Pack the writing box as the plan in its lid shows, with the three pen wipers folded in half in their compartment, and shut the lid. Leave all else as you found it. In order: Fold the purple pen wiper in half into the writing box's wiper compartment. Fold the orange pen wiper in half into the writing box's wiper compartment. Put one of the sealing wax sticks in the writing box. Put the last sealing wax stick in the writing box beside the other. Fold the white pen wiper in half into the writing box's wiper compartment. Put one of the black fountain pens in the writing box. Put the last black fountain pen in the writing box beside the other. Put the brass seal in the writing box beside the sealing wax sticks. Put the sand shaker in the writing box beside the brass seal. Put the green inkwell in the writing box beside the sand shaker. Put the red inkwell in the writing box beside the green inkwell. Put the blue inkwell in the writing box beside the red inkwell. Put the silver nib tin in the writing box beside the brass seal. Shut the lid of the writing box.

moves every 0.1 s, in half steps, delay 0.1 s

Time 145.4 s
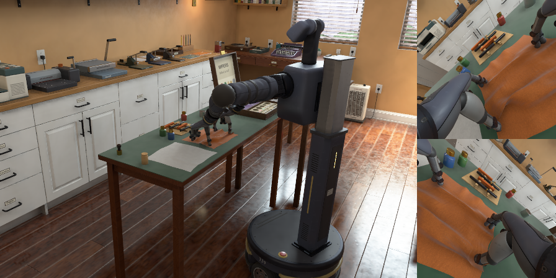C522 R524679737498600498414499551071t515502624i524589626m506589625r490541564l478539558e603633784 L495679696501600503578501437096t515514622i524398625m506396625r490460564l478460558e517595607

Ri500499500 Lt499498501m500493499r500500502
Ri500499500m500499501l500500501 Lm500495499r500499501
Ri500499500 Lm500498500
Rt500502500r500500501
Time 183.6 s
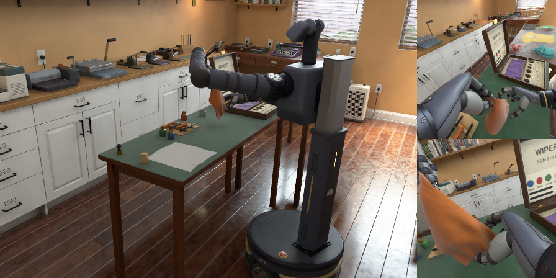C522 R524653770425557468453487587063t515507625i524585625m506585625r490540566l478539559e643658792 L508614760548587514529500404000t516463625i524452625m506453625r490457556l478458551e494586651

Rt500504500i500495500m500495500
Rt500504500i500495500m500495500
Rt500504500i500495500m500495500
Rt500504500i500495500m500495500
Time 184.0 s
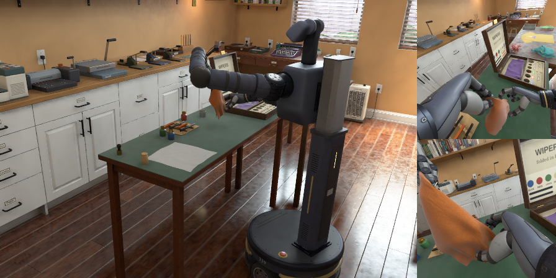C522 R524653770425557468453487587053t515512625i524580625m506579626r490540566l478539559e643658792 L508614760548587514529500404000t516463625i524452625m506453625r490457556l478458551e494586651

Rt500504500i500495500m500495500
Rt500504500i500495500m500495500
Rt500504500i500495500m500495500
Rt500504500i500495500m500495500
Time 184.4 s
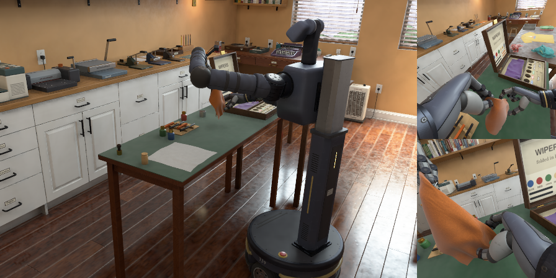C522 R524653770425558468453487587041t515517625i524573625m506573625r490540566l478539559e643658792 L508614760548587514529500404000t516463625i524452625m506453625r490457556l478458551e494586651

Rt500505500i500495500m500495500
Rt500505500i500495500m500495500
Rt500505500i500495500m500495500
Rt500505500i500495500m500495500
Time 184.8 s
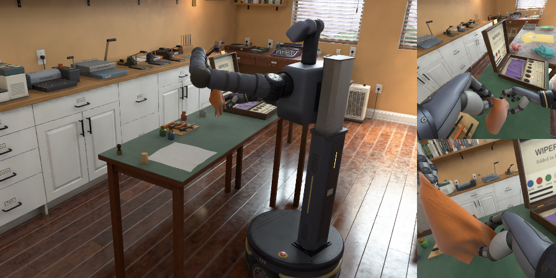C522 R524653770425558468453487587029t515522625i524567625m506567626r490540566l478539559e643658792 L508614760548587514529500404000t516463625i524452625m506453625r490457556l478458551e494586651

Rt500505500i500495500m500494500
Rt500505500i500495500m500494500
Rt500506500i500494500m500494500
Rt500506500i500494500m500494500
